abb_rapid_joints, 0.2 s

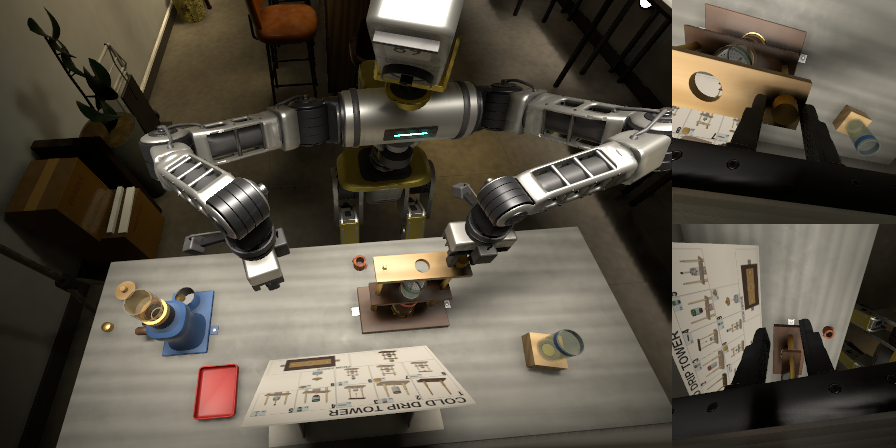R joints 118 62 -90 101 -72 111 -63, 400 -310 1152, 1 0 -100, -97 -26 -1, 32. L joints 117 28 -101 109 -67 85 77, 375 70 1074, 0 0 -100, 1 100 0, 37. Torso joints 425. Base. Camera 641 -206 1705, -51 3 -86, 10 100 -2
T_ROB_R: MoveAbsJ [117.8,62.2,-90.3,100.9,-71.9,110.6,-62.8], vmax, fine, tool0;
T_ROB_R: g_MoveTo 31.6;
T_ROB_L: MoveAbsJ [117.2,28.4,-100.7,108.9,-66.7,85.0,76.8], vmax, fine, tool0;
T_ROB_L: g_MoveTo 36.8;
Set_torso [424.9];
Set_base [0.0,0.0,0.0];

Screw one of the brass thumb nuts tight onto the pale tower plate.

T_ROB_L: MoveAbsJ [120.3,27.7,-104.2,108.9,-64.6,82.5,101.2], vmax, fine, tool0;
Set_base [-0.1,0.0,0.0];
